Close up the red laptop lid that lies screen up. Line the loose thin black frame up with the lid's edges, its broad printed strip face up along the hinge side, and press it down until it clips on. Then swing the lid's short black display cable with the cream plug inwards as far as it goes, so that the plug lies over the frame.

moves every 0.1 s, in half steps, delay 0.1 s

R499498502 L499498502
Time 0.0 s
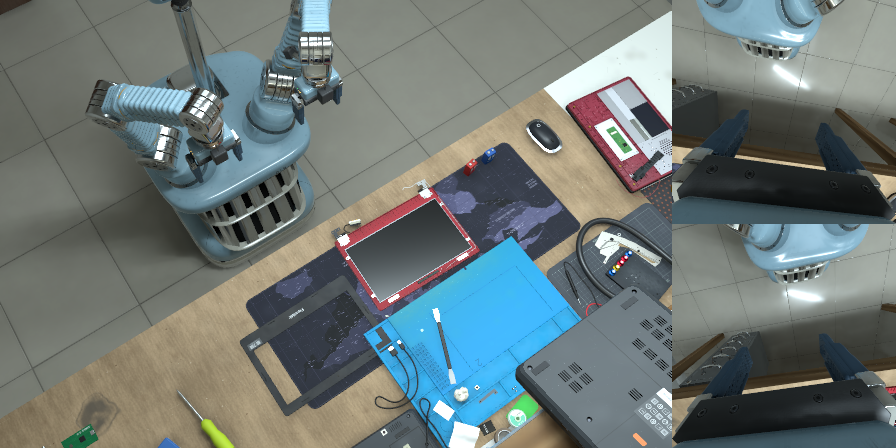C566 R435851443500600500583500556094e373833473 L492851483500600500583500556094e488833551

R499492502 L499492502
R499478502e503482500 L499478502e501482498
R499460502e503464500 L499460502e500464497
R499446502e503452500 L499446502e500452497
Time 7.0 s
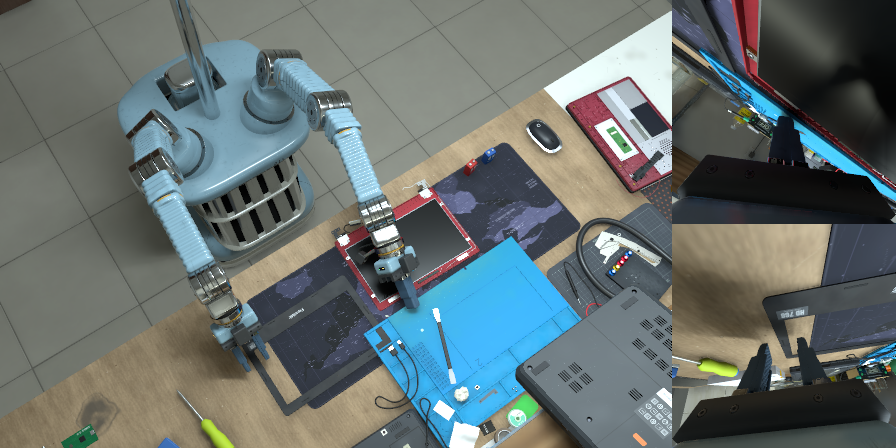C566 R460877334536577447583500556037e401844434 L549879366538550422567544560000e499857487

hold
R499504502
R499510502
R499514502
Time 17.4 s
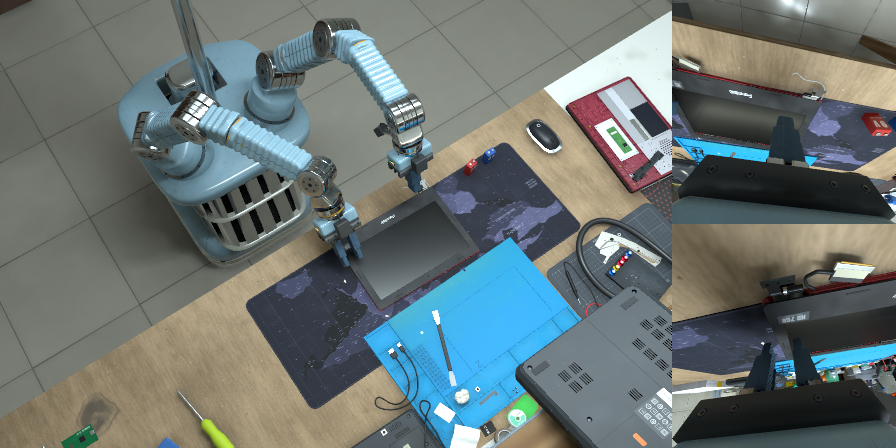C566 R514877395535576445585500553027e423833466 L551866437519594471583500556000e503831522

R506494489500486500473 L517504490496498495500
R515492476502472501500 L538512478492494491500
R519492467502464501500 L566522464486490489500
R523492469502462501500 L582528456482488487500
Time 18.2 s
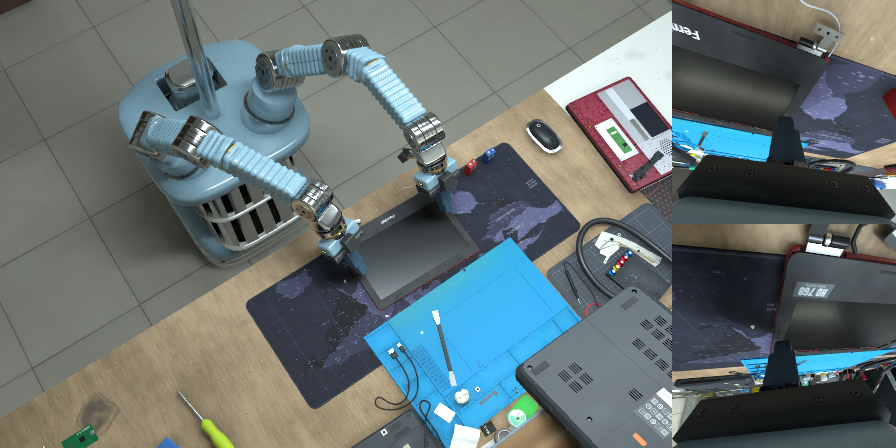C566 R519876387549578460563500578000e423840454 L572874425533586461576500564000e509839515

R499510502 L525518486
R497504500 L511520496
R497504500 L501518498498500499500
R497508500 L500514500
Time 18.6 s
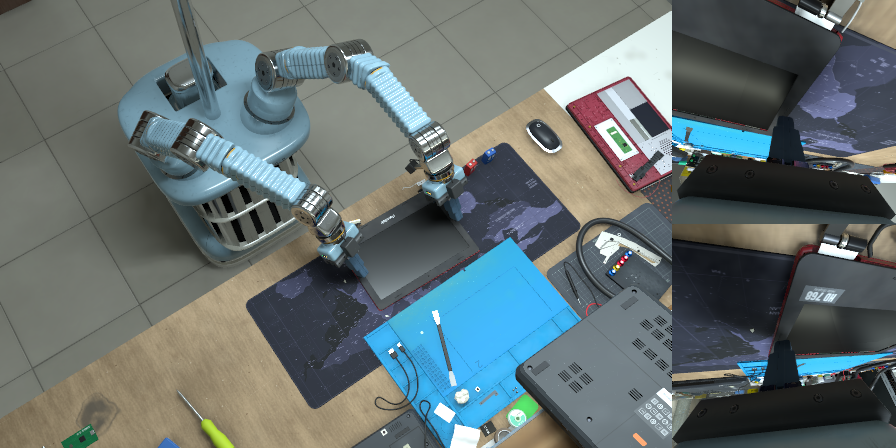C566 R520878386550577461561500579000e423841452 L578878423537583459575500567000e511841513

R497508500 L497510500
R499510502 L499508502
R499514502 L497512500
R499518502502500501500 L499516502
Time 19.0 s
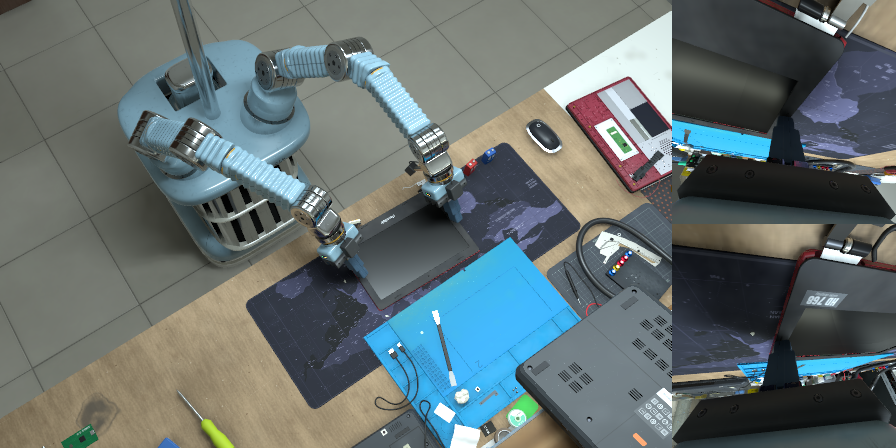C566 R520879386551577461561500579000e422840452 L578880423538582458575500567000e511841514

hold
L497516500
hold
hold
R497496500 L497512500
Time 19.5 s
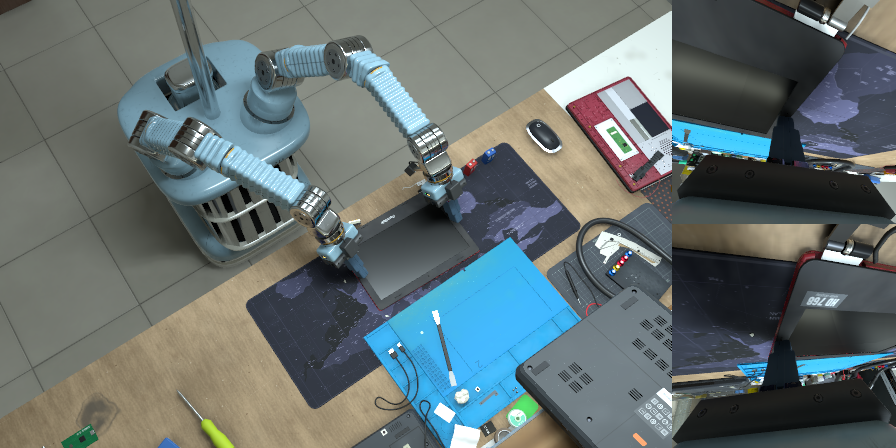C566 R520880386551576461561500579000e422840452 L578880423538582457575500567000e511840514

R496478505 L497510500
R497464520504492505500
R498458543504484505500
R499474566504474508500
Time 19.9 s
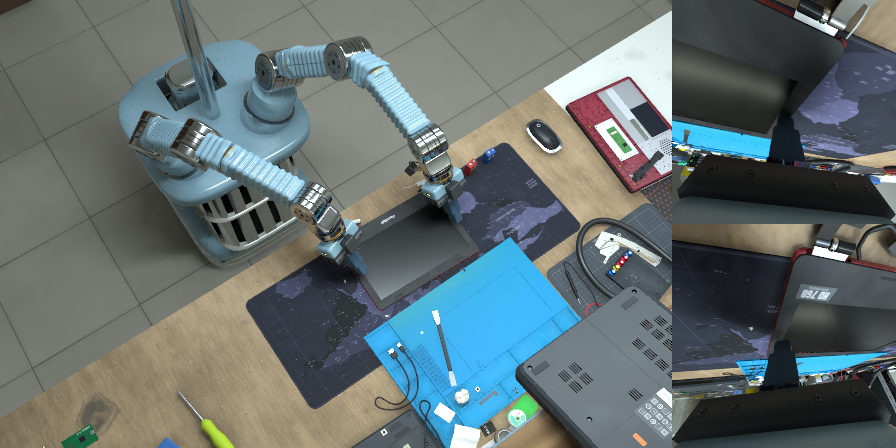C566 R519876389550578463559500581000e423841452 L578880423538582458575500567000e511841514

R498488583503468510500
R497496592503462512500
R497498595505462514500
R496498596506462512500
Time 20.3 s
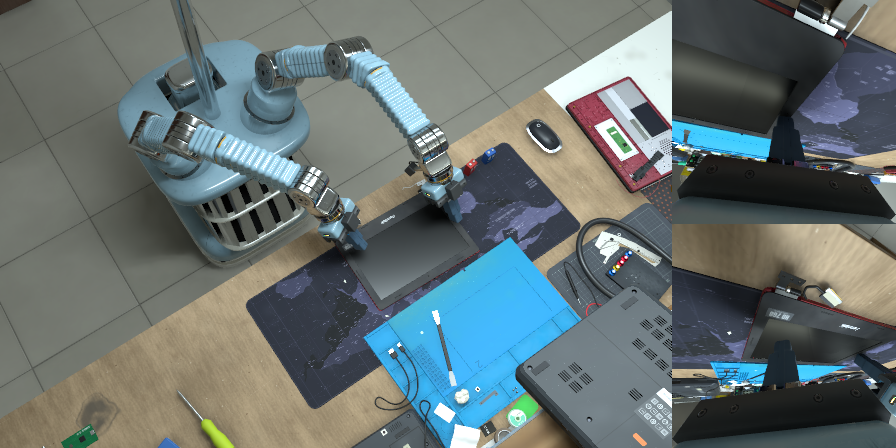C566 R519874404551582476540502592000e419836455 L578880423538582458575500567000e511841514

R496498596506462512500
R495498588506464512500
R497502578504468511500
R497510555504476508500
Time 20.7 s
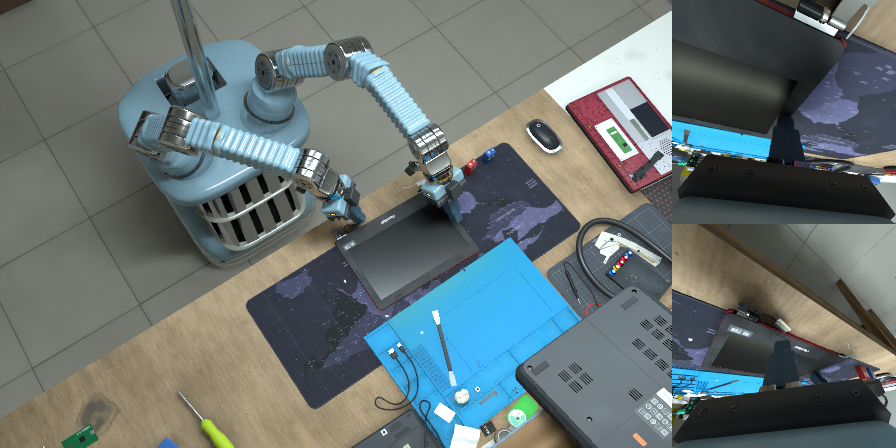C566 R518874422549587491517501599000e416834457 L578880423538582458575500567000e511841514

R496520532502486504500
R496526512
R499524504
R499516502
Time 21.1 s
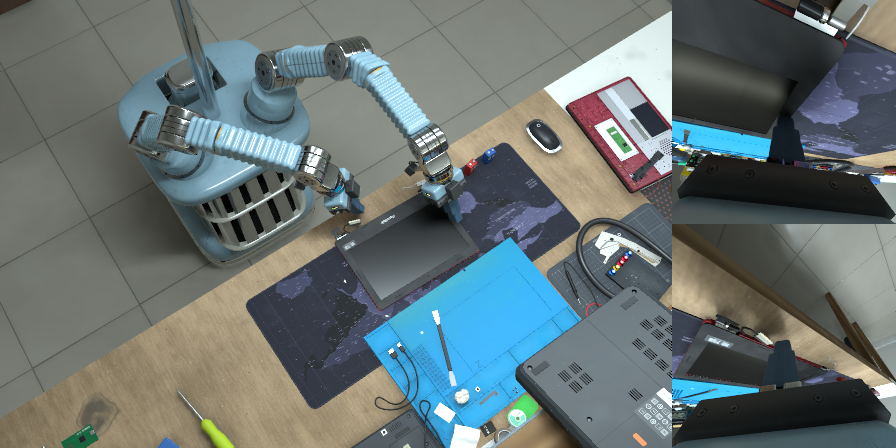C566 R518879427547588496508500600000e415833457 L578880423538582458575500567000e511840514

hold
hold
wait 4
R501498498
hold
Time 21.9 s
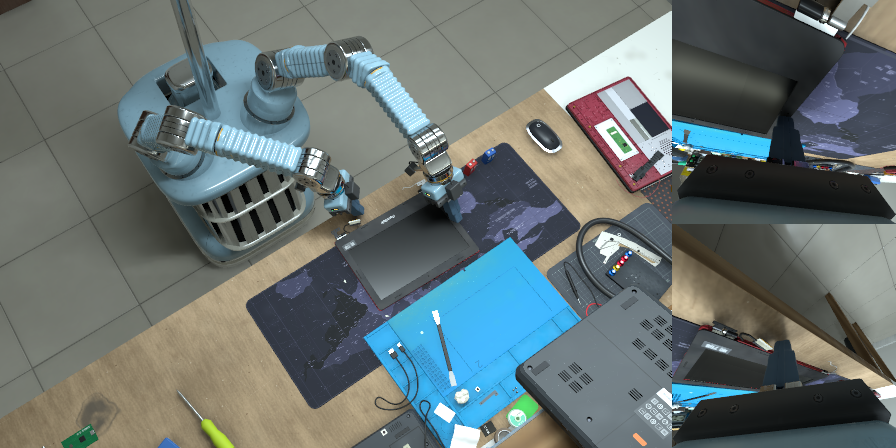C566 R518880427547588496508500600000e415833457 L578880423538582458575500567000e511840514

R500498500
hold
R499496502
hold
R500498497
R503498490
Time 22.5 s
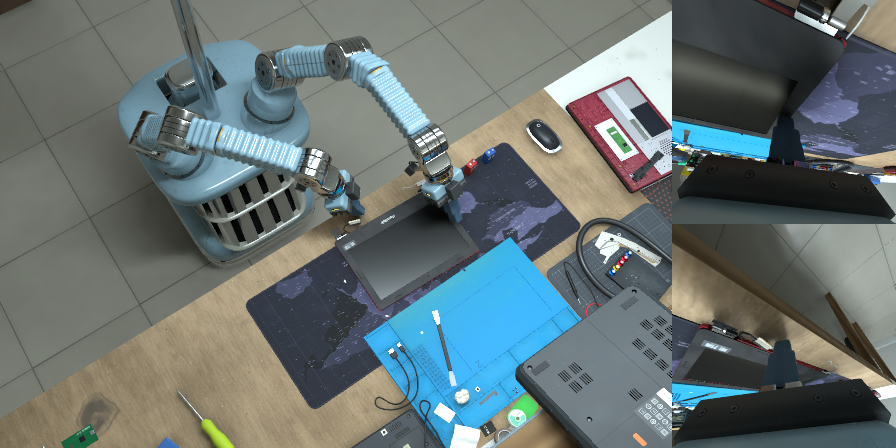C566 R518880427547588496508500600000e415833457 L578880423538582458575500567000e511840514

R506498485500504500500
R510498483500512500500
R512498484500522500500
R513498482500532500500
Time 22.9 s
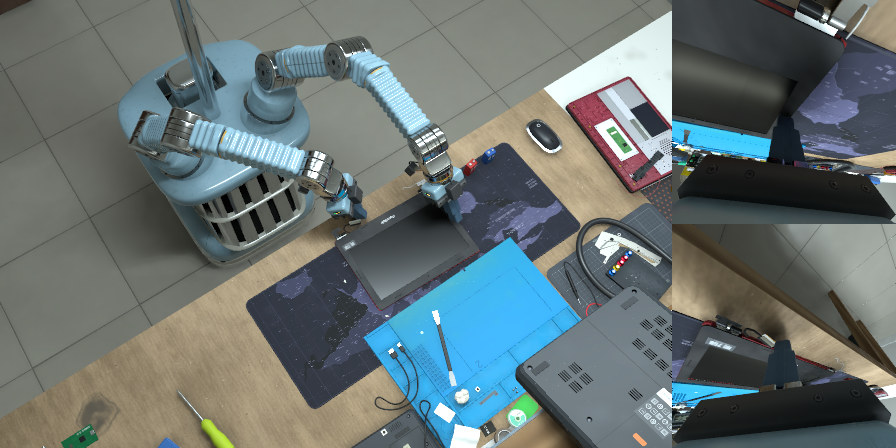C566 R520880425547588494513500599000e417835456 L578880423538582458575500567000e511840514

R511498481500536500500
R511498481500538500500
R510498480500538500500
R508498479500538500500
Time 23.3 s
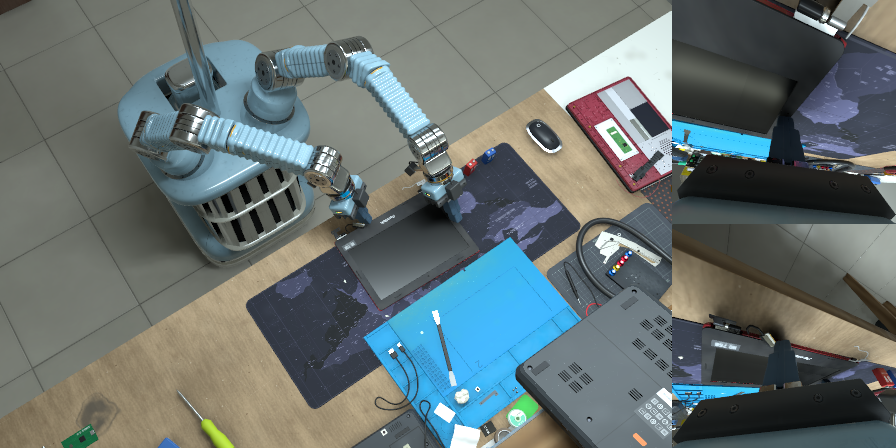C566 R523880421543588482539500592000e423836460 L578880423538582457575500567000e511840514

R505498479498538499500
R503500480498538499500
R500498483500536500500
R497498483500530500500
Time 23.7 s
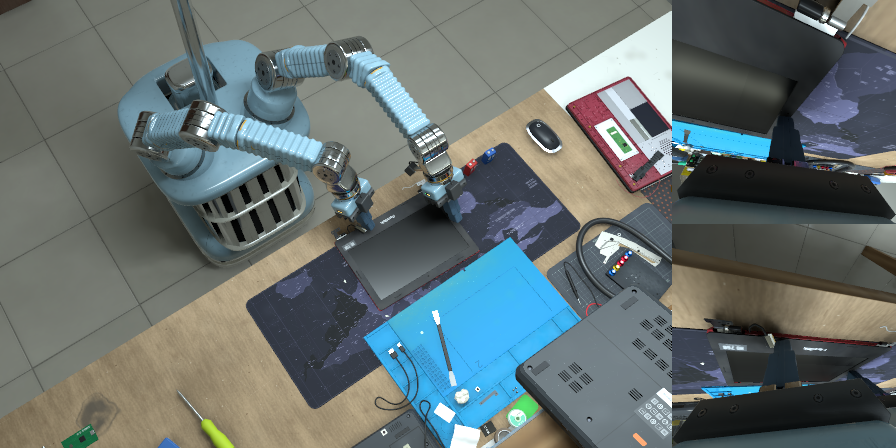C566 R524880417538588472558500581000e427838463 L578880423538582457575500567000e511840514

R496498485500526500500
R495498486500522500500
R493498490500518500500
hold
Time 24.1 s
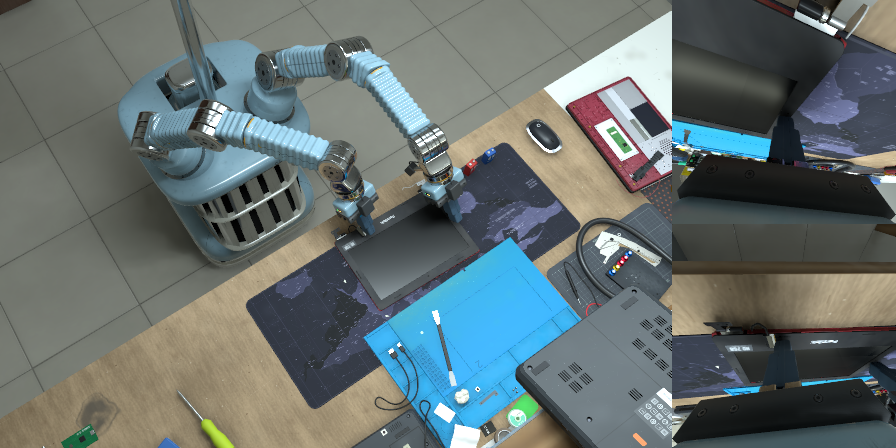C566 R524880414533588467571500570000e431840465 L578880423538582457575500567000e511840514

R495492496 L497502500
R497482500 L497488500
R499470504 L498476503
R503464510 L498462503
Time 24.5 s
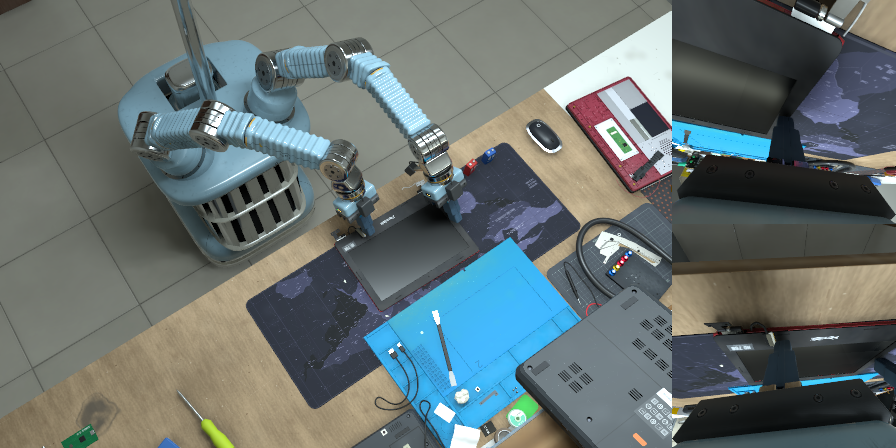C566 R524879414532588466574500568000e432841465 L578879423537583458575500567000e511841513

R503468510 L496460502
R504472508 L494464501
R501480506 L496472502
hold
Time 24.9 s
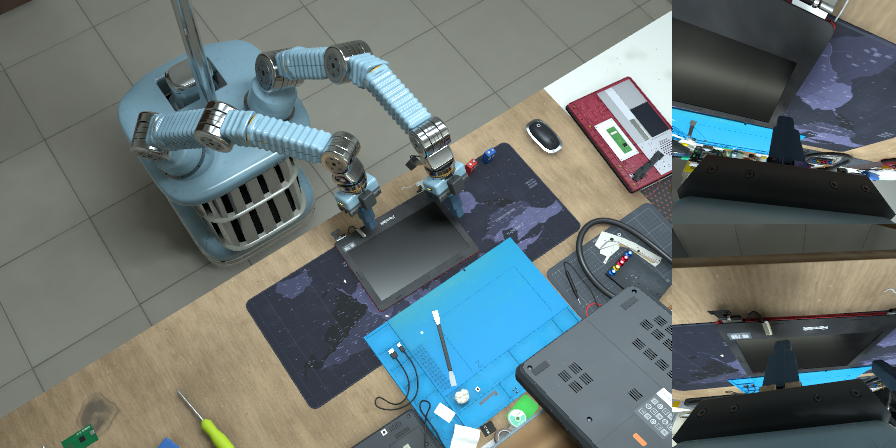C566 R525873416532588466573500568000e434842466 L577873423537583458575500567000e511841512

R497494500 L497492500
hold
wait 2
R482488507500498500540 L487486511502502501540
R465476514502498501540 L476476522505502504540
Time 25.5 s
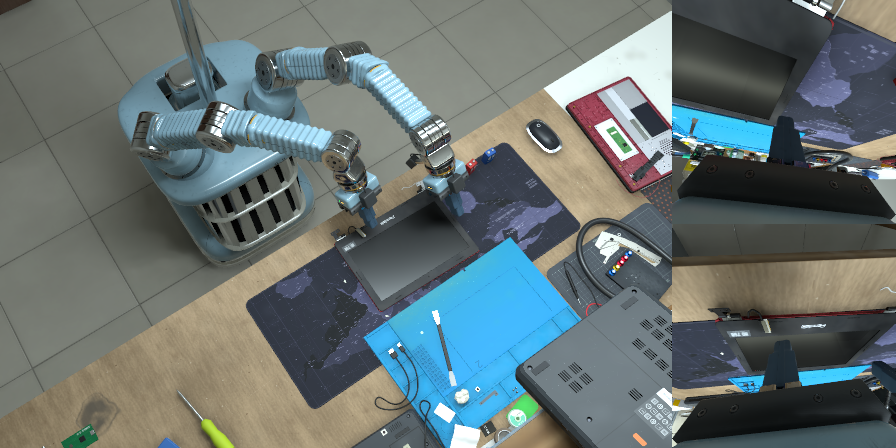C566 R525872416532588466573500568000e435843466 L577872423537583458575500567000e510842512

R442460524503496502540 L461460536506504505540
R429452529505496504540 L452454544510504507540
R418446534504494505540 L445446554510506510540
R415444534504494505540 L441444556512506511540
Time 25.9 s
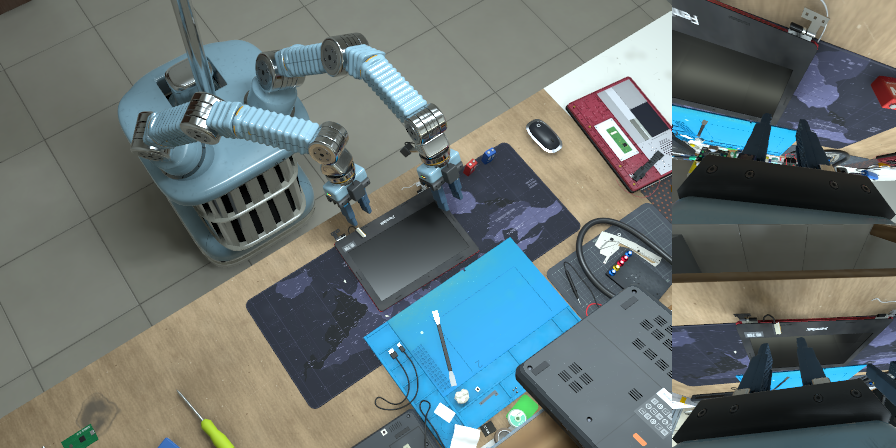C566 R516866419532589468572500570043e425834467 L571866429534585461576500565043e508837516

R421446533504494505536 L446446552511506508536
R430454528505496504500 L452456544510506507500
R447464521503496502500 L465468534508504506500
R461474516 L474476525506502505500
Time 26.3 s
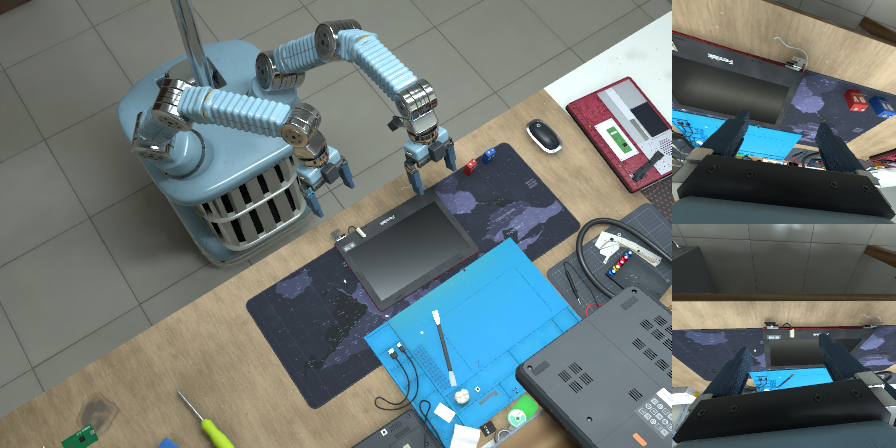C566 R501857425531591471569500572094e411826470 L561856438527590465579500562094e504832522

R478484509502498501500 L487486515
hold
R497498500 L499496502
hold
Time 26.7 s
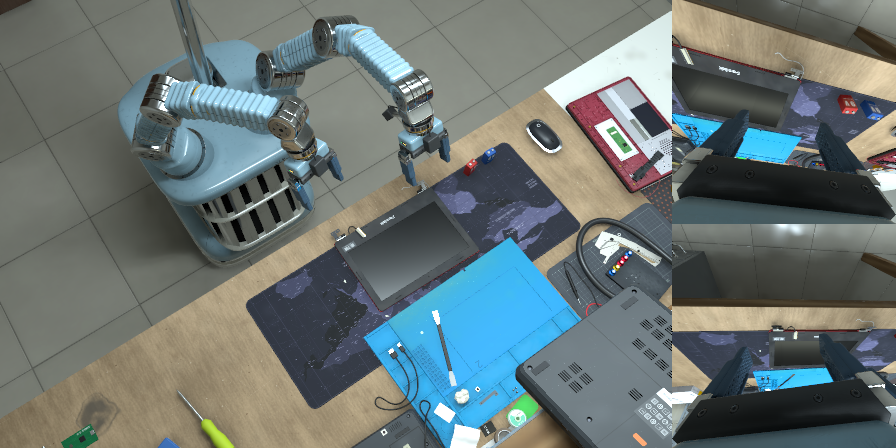C566 R496853427530591472568500573094e407824471 L558853442525591467579500561094e503831523

L497496500
hold
hold
hold
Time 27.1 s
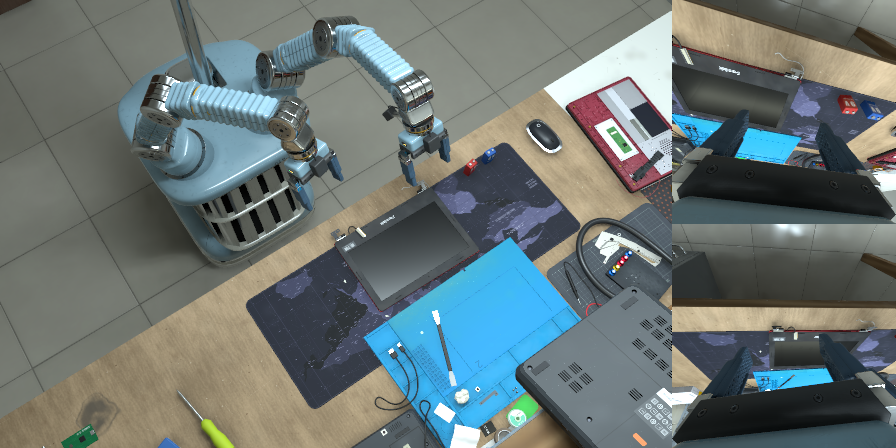C566 R496854427530591472568500573094e407824471 L558853442525591468579500561094e503831523

hold
hold
hold
hold
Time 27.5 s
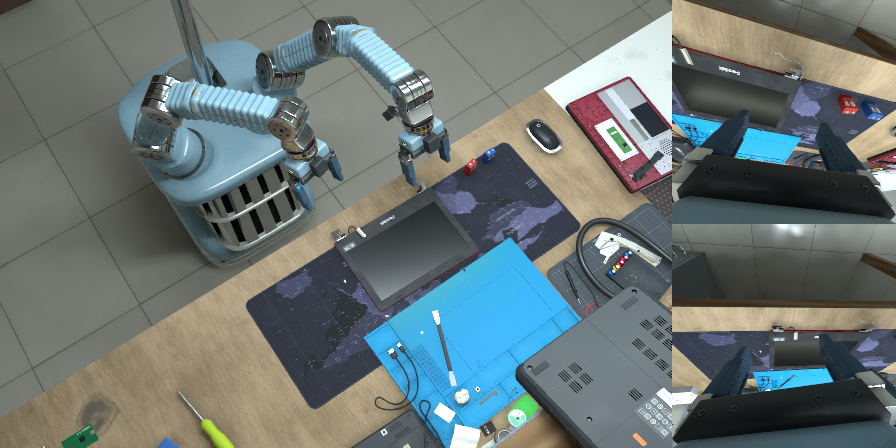C566 R496854427530591472568500573094e407824471 L558853442525591468579500561094e503831523

done
